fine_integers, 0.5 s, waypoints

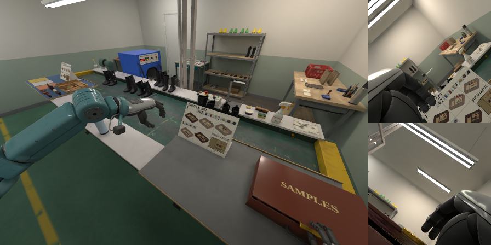R 231 -498 121, 84 -30 -46, 42 -20 89, 24, tips 15 28 124, 21 67 125, 4 66 125. L 500 108 454, 31 -28 -91, -66 62 -42, 41, tips 15 -19 124, 21 -75 125, 4 -75 125. Base. Head 0 37. Camera 104 0 742, 80 0 -60, 0 -100 0
23138,-49843,12138,17776,11939,7751,2380,1469,2765,12427,2086,6662,12542,410,6627,12531,50042,10847,45416,-11598,26632,-5829,4133,1532,-1882,12409,2103,-7504,12531,433,-7525,12524,0,0,0,15,6486

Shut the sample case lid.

23131,-49854,11085,17784,11937,7747,2228,1562,2925,12376,2082,6640,12606,408,6612,12518,50034,10864,45419,-11597,26631,-5831,4159,1557,-1946,12411,2097,-7453,12528,435,-7531,12520,10,-9,0,29,6482
